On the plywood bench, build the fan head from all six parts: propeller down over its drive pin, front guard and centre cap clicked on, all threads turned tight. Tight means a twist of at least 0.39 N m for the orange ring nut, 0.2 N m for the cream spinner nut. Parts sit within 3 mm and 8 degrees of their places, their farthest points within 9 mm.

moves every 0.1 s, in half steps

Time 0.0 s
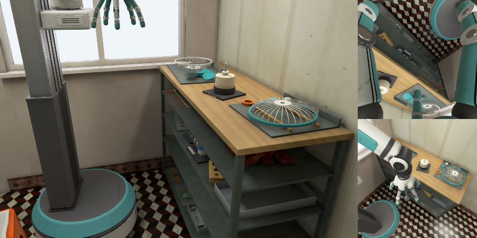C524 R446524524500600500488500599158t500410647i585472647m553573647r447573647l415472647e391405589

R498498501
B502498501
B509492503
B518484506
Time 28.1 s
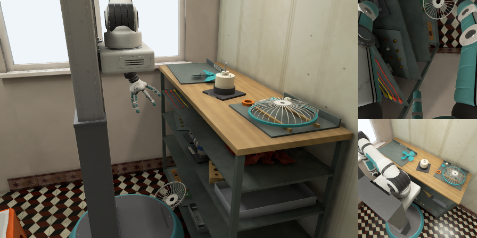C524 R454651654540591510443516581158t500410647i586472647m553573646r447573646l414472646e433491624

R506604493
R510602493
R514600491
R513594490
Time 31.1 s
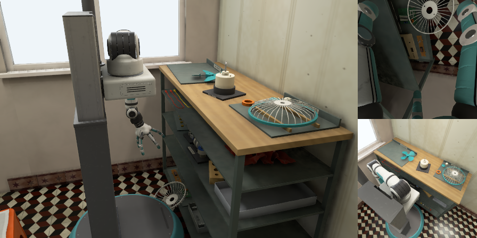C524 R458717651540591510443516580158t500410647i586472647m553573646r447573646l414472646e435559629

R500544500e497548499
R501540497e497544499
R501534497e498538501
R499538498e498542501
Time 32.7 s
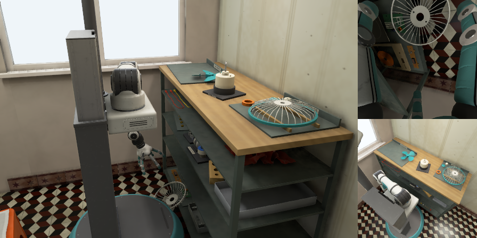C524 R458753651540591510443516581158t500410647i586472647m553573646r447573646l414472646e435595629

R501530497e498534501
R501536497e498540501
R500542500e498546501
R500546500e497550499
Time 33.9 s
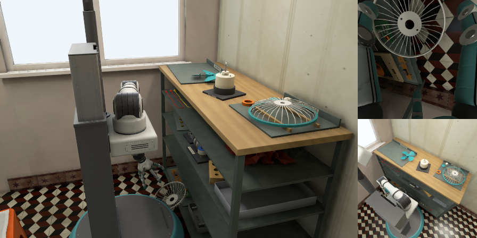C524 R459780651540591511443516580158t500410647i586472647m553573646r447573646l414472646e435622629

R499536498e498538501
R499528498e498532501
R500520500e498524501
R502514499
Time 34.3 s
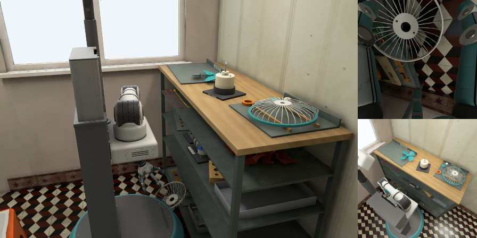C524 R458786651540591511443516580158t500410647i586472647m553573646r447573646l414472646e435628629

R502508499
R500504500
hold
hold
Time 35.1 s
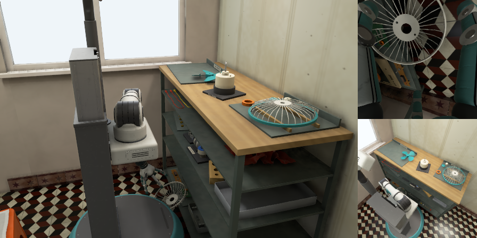C524 R462791651541591510442517580158t500410647i586472647m553573646r447573646l414472646e438633629

R553546511500498500500
R561556514500498500500
R556560512
R534538506500498500500
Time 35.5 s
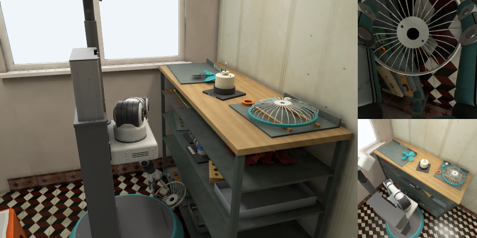C524 R473801654541591510442517579158t500410647i586472647m553573646r447573646l414472646e448646627

hold
R501498502
hold
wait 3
R500500500
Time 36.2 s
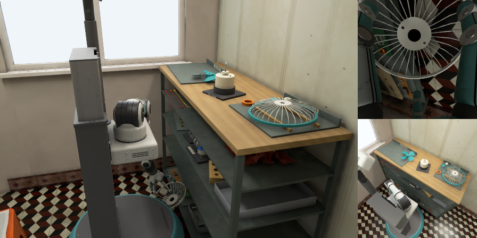C524 R476804654541591510441517579158t500410647i586472647m553573646r447573646l414472646e449647626

R501500502
hold
hold
hold
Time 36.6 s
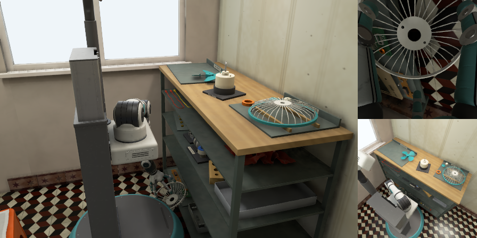C524 R476804655541591510441517579158t500410647i586472647m553573646r447573646l414472646e450648626

Re499500503
hold
R500496500e500498504
Re500498504
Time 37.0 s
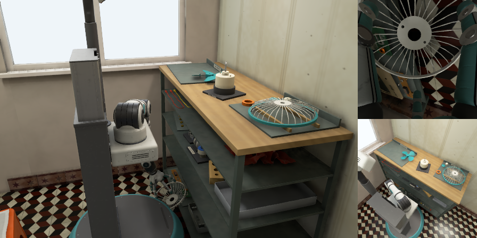C524 R476804655541591511441517579158t500410647i586472647m553573646r447573646l414472646e450647627

R501498497e499500507
Re500498509
Re499500507
Re499498507
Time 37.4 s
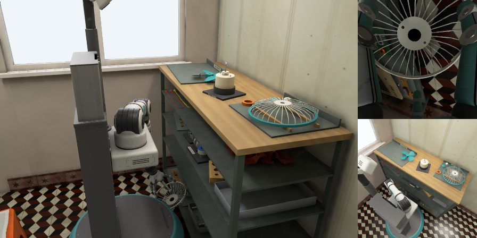C524 R476804655541591511441517579158t500410647i586472647m553573646r447573646l414472646e450647628

Re499500507
Re499500507
Re498500505
Re497500503
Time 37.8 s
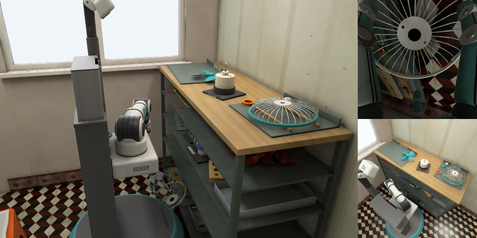C524 R476804655541591511441517579158t500410647i586472647m553573646r447573646l414472646e450647630

Re499502503
Re501504502
Re498502501
hold
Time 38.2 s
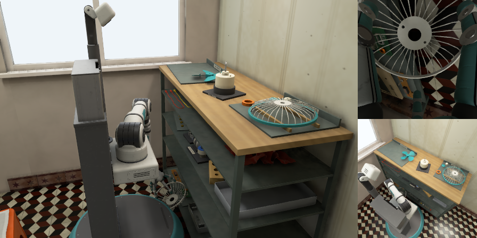C524 R476804655541591511441517579158t500410647i586472647m553573646r447573646l414472646e450647630

R499500498e498506501
R499502498
hold
hold
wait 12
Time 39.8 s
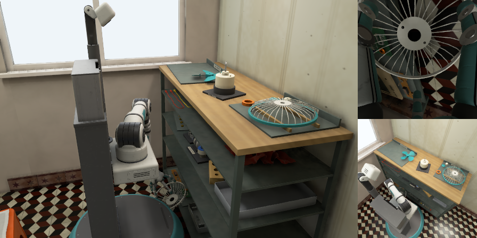C524 R476804654541591510441517579158t500410647i586472647m553573646r447573646l414472646e450647630

R507508501
R517522503500498500500
R527540505
R532552507500498500500
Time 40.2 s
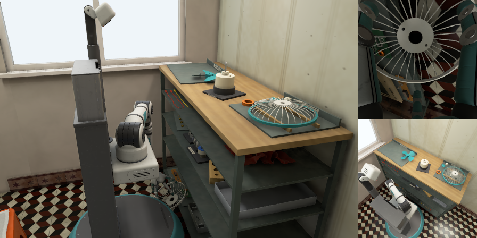C524 R479809655540591510440518578158t500410647i586472647m553573646r447573646l414472646e452652630

R534560506
R530558508
R523546507
R515530504
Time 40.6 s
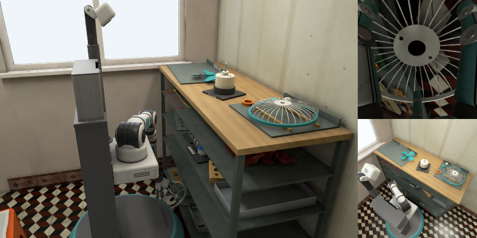C524 R485821657540591510440518578158t500410647i586472647m553573646r447573646l414472646e457665628

R507514501
hold
hold
R500498500
hold
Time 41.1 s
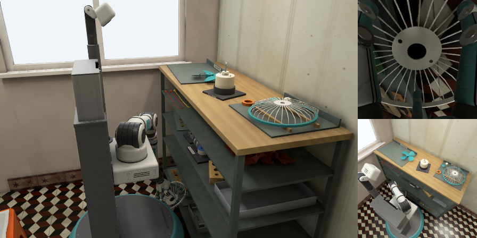C524 R486824657540591511440518578158t500410647i586472647m553573646r447573646l414472646e458667627

R503504501
R505508502
R507510501
R504510500
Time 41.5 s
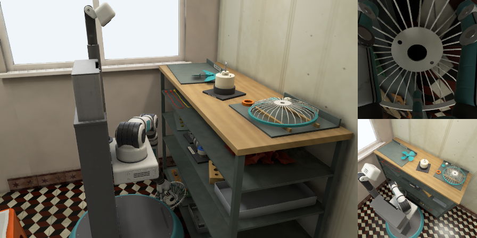C524 R487825657540591511440518578158t500410647i586472647m553573646r447573646l414472646e459669626

R502506499
hold
hold
R500498500t500487494i508497496m505507496r495507496l492497496
Rt500476485i513496493m510513492r491513492l485495492
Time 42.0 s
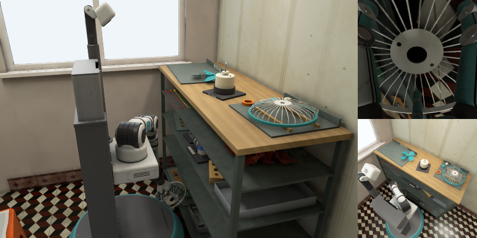C524 R488826657540591511440518578158t500408645i587472646m554574646r446574646l413472646e459670626

Rt500476484i513496492m510514490r490514490l485495491
Rt500484487i511496492m508512491r492512491l487496491
Ri510497492m507509491r493510491l489496491
Rt500497497i512496491m506508492r494508492l490497492
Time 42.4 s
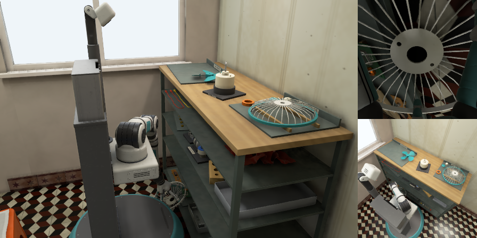C524 R488826658540591511440517578158t500384629i602467637m565590635r435590635l396466635e459670626

Rt500498498
Rt500498499l494498495
Ri504499496m503504496l493498494
Ri503499497r496504496l491497493
Ri501499498m503505496r496505495
Rm504505495r495506494
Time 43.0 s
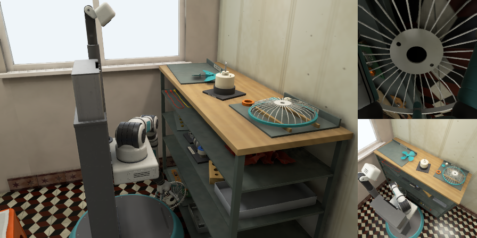C524 R488826657541591510440518578158t500384630i606466634m566592633r433592632l394466634e459671626

Rm504505495l492497493
Rt500498499i504498497m503504496l494497495
Rt500499499i506497495m503502496r498505495l497497496
Rt500500499i504497497m502501498r499503497l500498498
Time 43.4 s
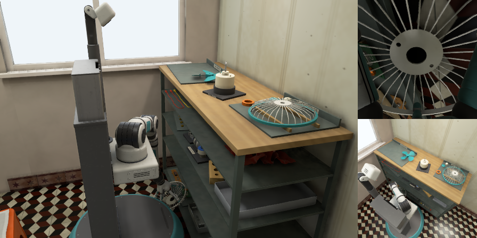C524 R488826657541591510440518578158t500384630i606466634m567593632r432593632l394466634e459670626

Rt500502500i502498499m501500499r500502498l500497498
Rt500503501i500498501l501498499
Rt500499499m500501498r498502497l498499498
hold
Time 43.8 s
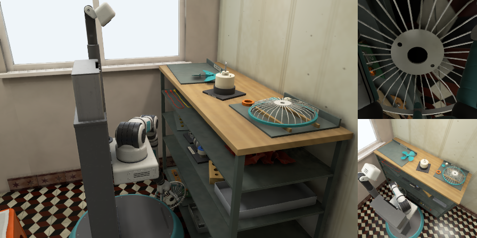C524 R488826657541591510440518578158t500386630i606464635m567592631r433593631l396464634e459670626

Rt500495497i500502499m501502498r496502497l500503502
Ri505502496l504506505
Ri504502496r496501498l504507505
Ri500500499m502503498r497502497l501501501
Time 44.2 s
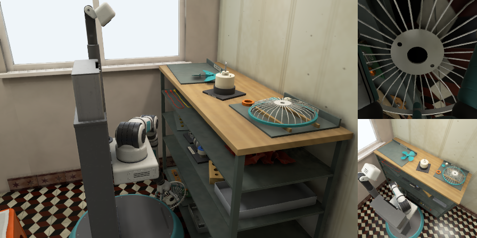C524 R488826657541591510440518578158t500385630i607467633m567593631r432592632l398470638e459670626

Ri498499501m501502499r496504496l497497498
Rt500497498i493500505r496506494l506498504
Rt500498499i488503509m502504497r496507493l516503509
Ri483505510m503504496r499505495l518504509
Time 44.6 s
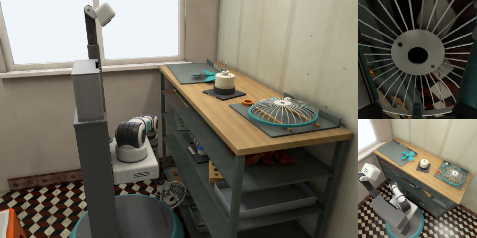C524 R488826657541591510440518578158t500385631i599467639m568595631r431594631l406469642e459671626

Rt500499499i483506509m504504495r498506494
Rt500500499i487505506m502501498r498506494
Rt500501500i489504503m500499500r497505494l502500501
Rt500501501i492503502m499498501r495504494
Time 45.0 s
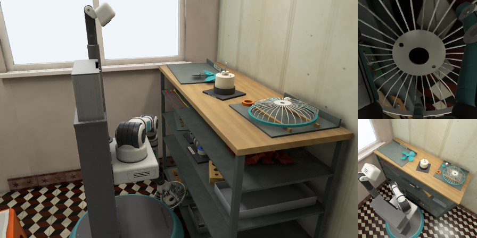C524 R488826657541591510440518578158t500387631i582474646m569595630r433596630l415471646e459671626

Rt500501501i493502501m499498501r493502494
hold
Rt500494495i493502500m501501499r496504494
Ri493502500
Rt500495496i493502500
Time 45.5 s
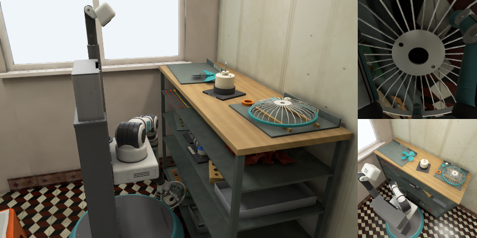C524 R488826657540591510440518578158t500386631i573476647m568594630r431594631l415471646e459670626

Ri495502500m502500500r497505494
Ri502499502l492499497
Ri515495496m502501499l483496491
Rt500496497i518494495r496505494l484496491
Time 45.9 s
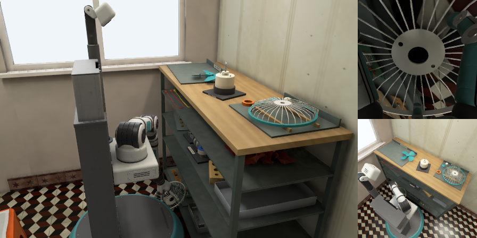C524 R488826657540591510440518578158t500385630i574476647m568594631r432594631l410471644e459670626

Ri518494493m500501498l483495489
Ri517494492r496504494l484495488
Ri514495493m499501499l485495489
Ri511497495m498499501r497503496l489496492
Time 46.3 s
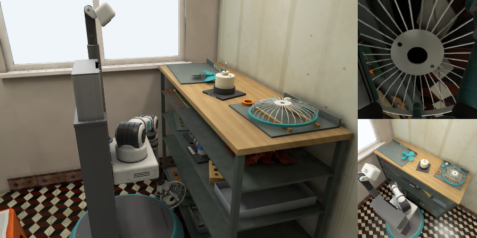C524 R488826657541591510440518578158t500385630i596468639m566593631r431593631l395466635e459671626

Rt500497498i508498496m501500499r501500499l491497492
hold
Rt500498498i507498496m506504495r501501499l495498494
Rt500500499m506504495l494497494
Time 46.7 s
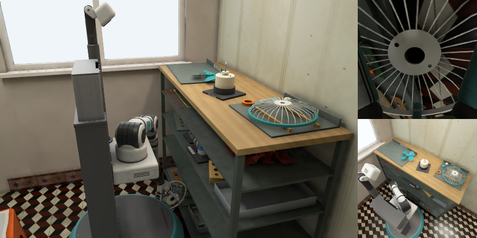C524 R488826657541591510440518578158t500383629i603467635m564590634r432592631l392465634e459671626

Rt500502500m506504495l494497494
Rt500504501i507497495m505505495r499501500l494497495
Rt500501501i496500503m500498502r503495505
Rt500509508i488503508m494491508r506491508l502500501
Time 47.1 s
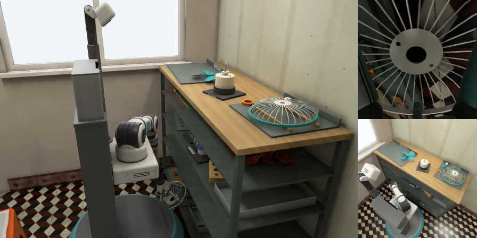C524 R488826657541591510440518578158t500386630i606466634m567591633r433592633l394466635e459670626

Rt500517513l509502506
Rt500515511l516504510
hold
hold
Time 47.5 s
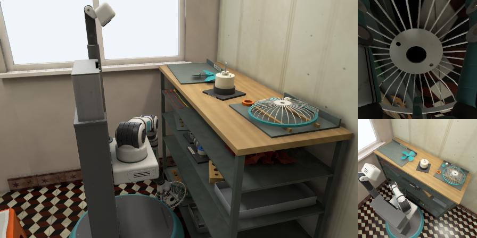C524 R488826657541591511440518578158t500402642i594469642m561582640r439584639l406468642e459670626

hold
hold
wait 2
R502496499
R503496497503498501500
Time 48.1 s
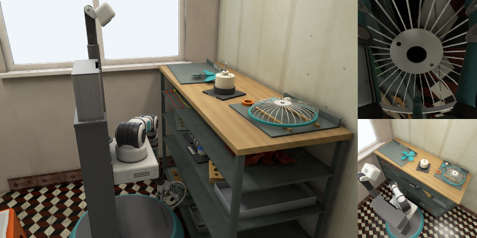C524 R488826657540591511440517578158t500402643i594469642m561582641r439584640l409469644e459670626

hold
hold
hold
hold
Rt500480485i510497493m507510491r493510490l490498493
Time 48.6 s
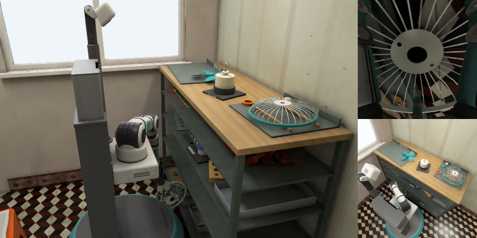C524 R488826657540591512439516578158t500402642i594469642m561582640r439584639l408469644e459670626

Rm507511490r492511490l489497492
Rt500483487m507511490r493510491l489497492
Rt500494495
Rm502504497r497504496
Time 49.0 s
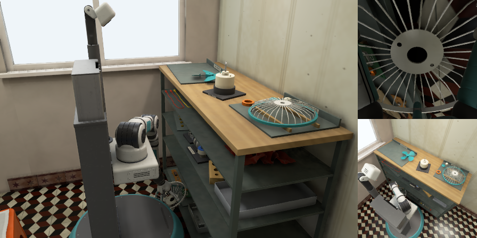C524 R488826657540591512439516578158t500385630i603466636m567592632r433592632l397466636e459670626

Rm503505496
Rm503506495l499500500
Rr497504496
Rm502504496
Rm500501498
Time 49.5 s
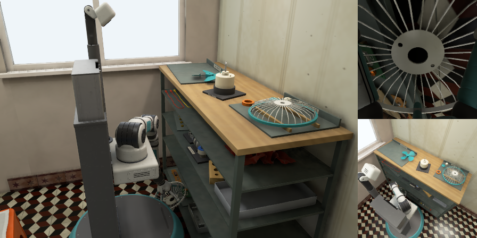C524 R488826657540591512439517578158t500386631i604466635m567593632r433593632l396466636e459670626

hold
Rm502501498r498502497
hold
Rm505503497r499502498
R502496499m505504495r498503497l499500499
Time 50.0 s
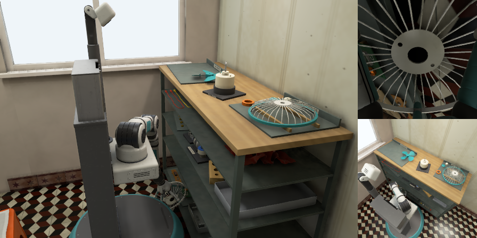C524 R488826657540591512439516578158t500385630i604466635m568593632r434592632l396466636e459670626

Rm505505494r496504496
R500496500m502504496r495505495l497499498
hold
hold
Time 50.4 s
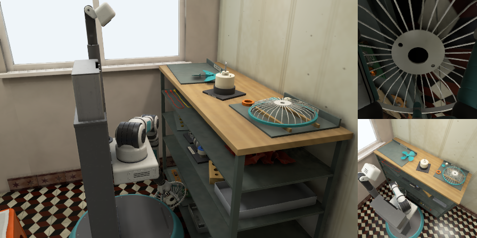C524 R488826657540591512439516578158t500386631i604466635m568594632r432592632l396466636e460670626

R500490500499500503500m503505494r500502498l499500499
R499486503499500507500r500501498l499499499
R497482503498500510500t500495496r501501498l498499498
R496482500496500511500i501500500r501500500
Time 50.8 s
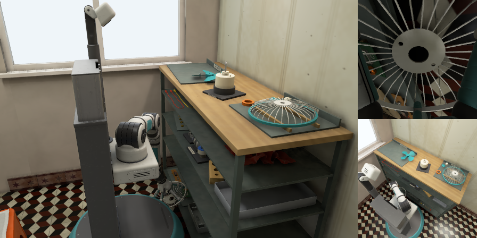C524 R488824658535593511438514578158t500385630i604466635m568593632r435591633l396466635e461667627

R495478503496500511500r499502498l497499497
R495478503497500512500r495505495l497499497
R496480502498500510500
R498486501497500508500
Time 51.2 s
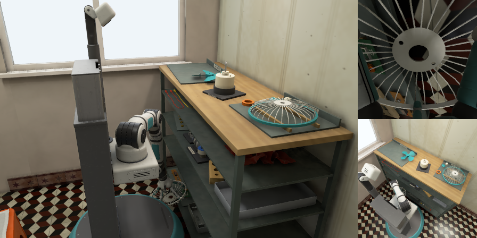C524 R486821658528596508437511577158t500385630i604466636m567593632r434590633l395466634e464662627

R498490501t500497497i500500499m505504494l501501502
Rl504502505
Rr495506494l505503505
Rm505504494l504502503
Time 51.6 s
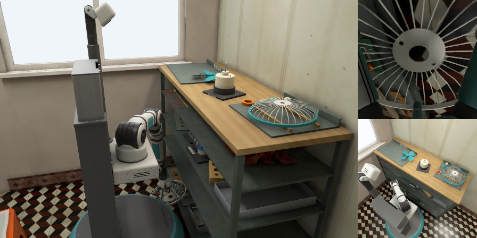C524 R486820658526596508437511577158t500386631i604466635m568593632r434591633l399468638e464661627

Rt500495496l499500499
Rt500493495r495506494l497498497
hold
R499498498
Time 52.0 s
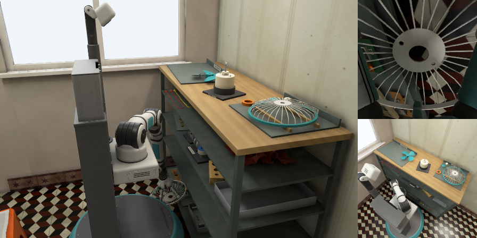C524 R486820658526596508437511577158t500386631i604466635m569592632r434591633l397466636e464661627

hold
hold
hold
R502496499502502499500
R502498499503502497500
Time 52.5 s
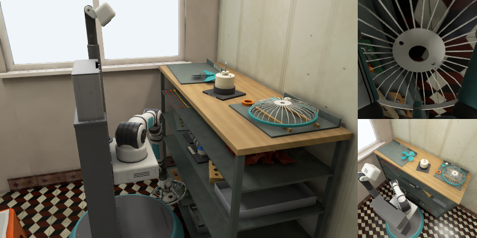C524 R486820658527596508438511578158t500386631i604466635m569592632r434591634l396466636e464662627

R504502498504500494500
R504502500505500491500
R506504499506502489500
R506506499507502486500
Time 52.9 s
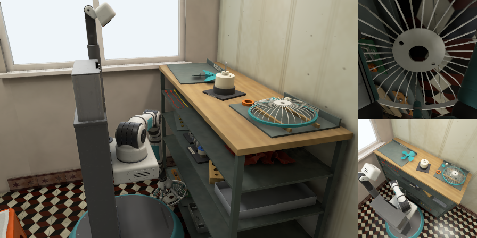C524 R488822658533594511439512578158t500386631i604466635m569592632r434591634l396466636e463664627

R506506499508502488500
R507504501508502488500
R507504501506500489500
R504504500505500491500
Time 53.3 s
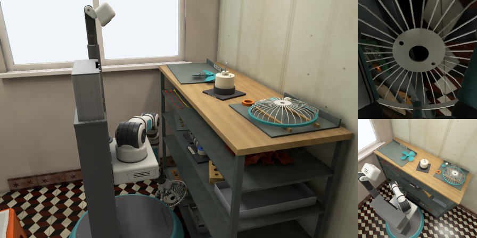C524 R490824659541590515441514580158t500386631i604466635m569592632r434591634l396466636e460668627

R503500501506500493500
R502500499
R502498499501500497500
hold
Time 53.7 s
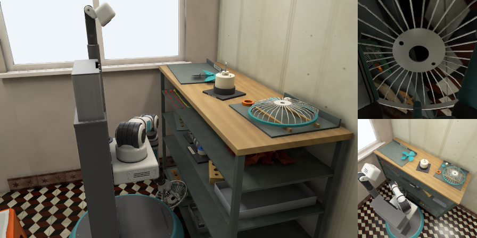C524 R490824659544588517442514580158t500385631i604466635m569593632r434591634l396466636e459669626

hold
hold
Rt500503502i489503507m500503497r508489508l511504507
Rt500505504i489503508m499501499r509488509
Ri490503507
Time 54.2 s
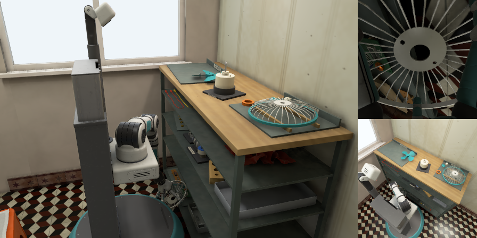C524 R490824659545588517442514580158t500389634i596469641m567592634r440582640l405469641e459669626

R499500498i493502505m501502498r504495504
hold
hold
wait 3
Rt500497497i499501501m499499501r506492504l501500501
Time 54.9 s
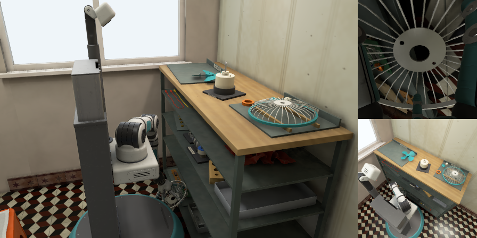C524 R490824659544588517442514580158t500390635i591470644m567592634r443579643l407470642e459670626

Rt500505503m496494505
Rm496494505
Ri499500500
Rm501501499
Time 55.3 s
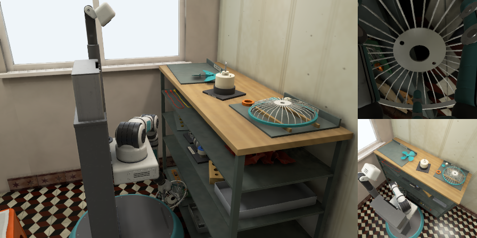C524 R490824659544588517442514580158t500395638i590471645m560583642r448572646l408470643e459670626

hold
hold
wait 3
Re499500503
R500496500e500500504
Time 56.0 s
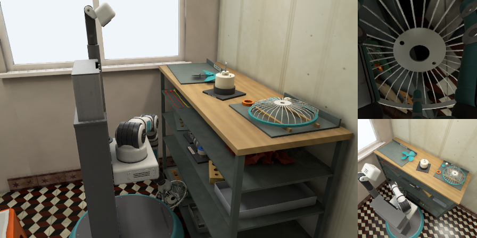C524 R490824659544588517442514580158t500396638i589471645m561583641r448572646l408470643e459670626

Rm501502498e501498506
R500496500e499498507
Re499500507
Rm503504497e501500506
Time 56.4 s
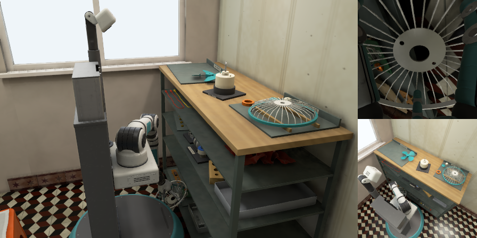C524 R490824659544588517442514580158t500396638i589471645m559582642r448572646l408470643e459669628

Re499500507
Rm503504497e500502504
R500500500m500501499
Re498504501
